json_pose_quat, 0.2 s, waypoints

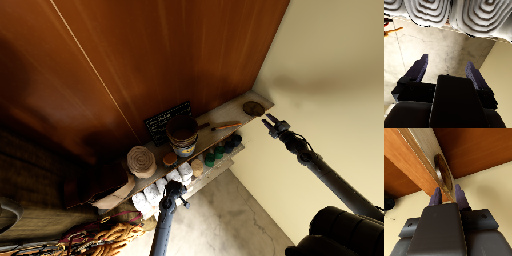R 392 -694 1296, 96 -26 -9, 3 -21 98, 35. L 389 -51 982, 0 0 -100, 0 -100 0, 94. Camera 222 -42 1868, 50 -34 -80, -56 -83 0
{"right": {"position": [0.392, -0.694, 1.296], "rotation": [0.494, 0.626, 0.390, 0.461], "gripper": 0.035}, "left": {"position": [0.389, -0.051, 0.982], "rotation": [0.000, -1.000, 0.000, 0.000], "gripper": 0.094}}

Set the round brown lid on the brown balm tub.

{"right": {"position": [0.392, -0.693, 1.287], "rotation": [0.525, 0.573, 0.433, 0.457]}}
